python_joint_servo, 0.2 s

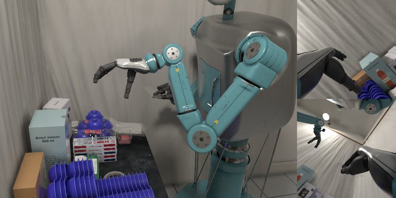R joints -32 34 -13 100 19 76 -1, 301 -257 248, 94 35 -6, 6 1 100, 0, tips 13 38 126, 17 51 125, 6 45 63. L joints 41 3 -34 134 -20 -96 26, 540 94 426, 53 0 -85, -85 0 -53, 96, tips 15 12 123, 21 -106 124, 4 -106 125. Torso joints 195. Camera 610 962 755, -20 -90 -39, -98 20 5
right.servo_j([-0.558, 0.588, -0.229, 1.737, 0.333, 1.324, -0.016])
right.gripper.move(0.000)
right.move_thumb(0.013, 0.038, 0.126)
right.move_index(0.017, 0.051, 0.125)
right.move_middle(0.006, 0.045, 0.063)
left.servo_j([0.710, 0.054, -0.588, 2.340, -0.342, -1.678, 0.453])
left.gripper.move(0.096)
left.move_thumb(0.015, 0.012, 0.123)
left.move_index(0.021, -0.106, 0.124)
left.move_middle(0.004, -0.106, 0.125)
torso.move(0.195)

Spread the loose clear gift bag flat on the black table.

right.servo_j([-0.453, 0.626, -0.315, 1.730, 0.260, 1.288, 0.052])
right.move_thumb(0.016, 0.058, 0.120)
right.move_index(0.019, 0.036, 0.120)
